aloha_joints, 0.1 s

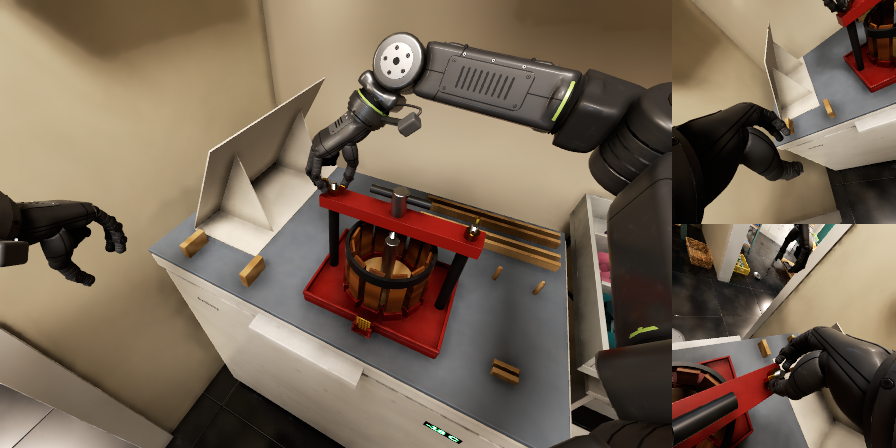R joints 107 47 -99 91 125 -65 -43, 530 -143 249, 0 0 -100, 16 99 0, 21, tips 13 23 105, 20 56 105, 6 56 105, -8 34 56, -18 33 50. L joints 129 65 -116 129 85 -59 41, 455 189 253, 1 0 -100, -91 42 -1, 39, tips 13 -13 105, 20 -64 105, 5 -65 105, -9 -34 55, -18 -33 50. Torso joints 732. Base. Head -17 44. Camera 133 -24 556, 69 -21 -70, -30 -96 0
[2.255, 1.142, -2.023, 2.244, 1.478, -1.021, 0.721, 0.48, 0.013, -0.013, 0.105, 0.020, -0.064, 0.105, 0.005, -0.065, 0.105, -0.009, -0.034, 0.055, -0.018, -0.033, 0.050, 1.862, 0.828, -1.724, 1.583, 2.184, -1.132, -0.745, 0.26, 0.013, 0.023, 0.105, 0.020, 0.056, 0.105, 0.006, 0.056, 0.105, -0.008, 0.034, 0.056, -0.018, 0.033, 0.050, 0.732, 0.000, 0.000, 0.000, -0.300, 0.767]

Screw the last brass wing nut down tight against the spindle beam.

[2.254, 1.141, -2.024, 2.243, 1.477, -1.020, 0.721, 0.48, 0.013, -0.013, 0.105, 0.020, -0.065, 0.105, 0.005, -0.065, 0.105, -0.009, -0.034, 0.056, -0.018, -0.033, 0.050, 1.915, 0.865, -1.782, 1.679, 2.077, -1.011, -0.481, 0.26, 0.013, 0.023, 0.105, 0.020, 0.056, 0.105, 0.005, 0.056, 0.105, -0.008, 0.034, 0.055, -0.018, 0.033, 0.050, 0.733, 0.000, 0.000, 0.000, -0.299, 0.767]
